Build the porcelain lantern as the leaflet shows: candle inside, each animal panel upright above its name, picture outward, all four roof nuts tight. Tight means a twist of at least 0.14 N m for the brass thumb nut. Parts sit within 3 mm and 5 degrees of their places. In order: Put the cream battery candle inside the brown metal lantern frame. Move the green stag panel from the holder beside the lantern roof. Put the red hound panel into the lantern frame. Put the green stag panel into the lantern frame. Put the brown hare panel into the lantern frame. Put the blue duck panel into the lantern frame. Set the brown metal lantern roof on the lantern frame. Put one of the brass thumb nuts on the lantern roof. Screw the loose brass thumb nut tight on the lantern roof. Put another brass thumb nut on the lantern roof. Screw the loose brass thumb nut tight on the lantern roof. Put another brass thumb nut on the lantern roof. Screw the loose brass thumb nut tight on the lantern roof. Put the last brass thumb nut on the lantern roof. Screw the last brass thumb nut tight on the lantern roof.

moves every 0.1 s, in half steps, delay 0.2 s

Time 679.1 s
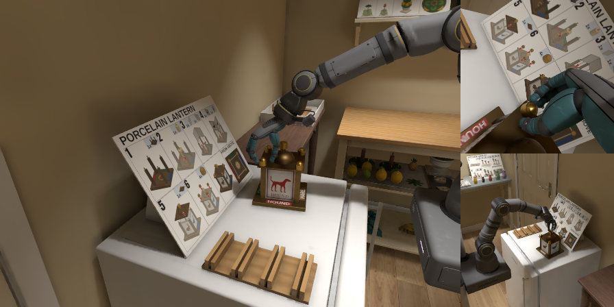C524 R520580423501600502401501484027t513519605i518559605m503560605e611505404

R500504503494390501500
R502506504496414499500
R500504503497446500500
hold
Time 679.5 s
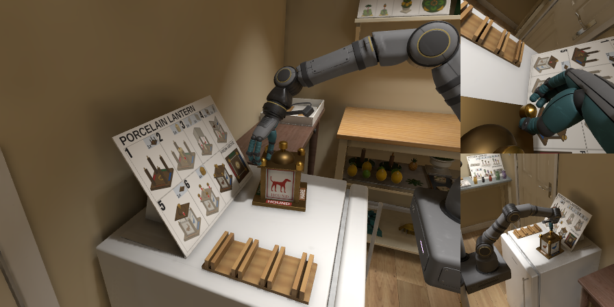C524 R519580423500600501429501430027t513520605i518559605m503560605e605513413

hold
R502500501
hold
Rt500501500m500499500
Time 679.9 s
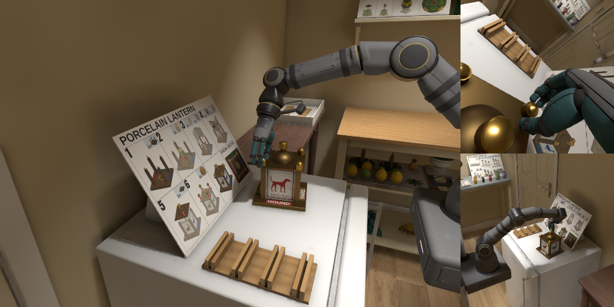C524 R519581424500600500448500415027t513520605i518559605m503560605e601519417

Rt500506500i500496500m500495500
R500498500500504500500
R501498498500506500500t500505500i500496500m500495500
R501500498500510500500t500504500i500495500m500495500
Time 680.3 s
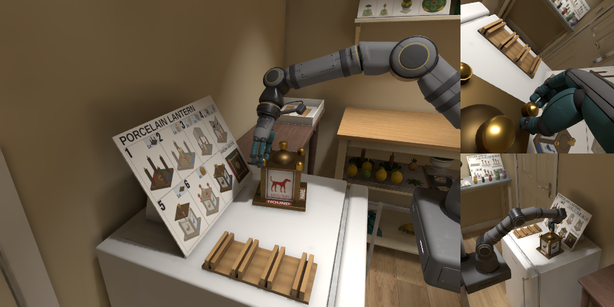C524 R519581424500600500447500415025t513521605i518558605m503558605e601519417

R503500500500518500500t500508498i500496499m500498499
R502500501500530500500t502518494i500490497m500496498
R502500501500558500500t503525489i499486494m500494496
R500498500500592500500
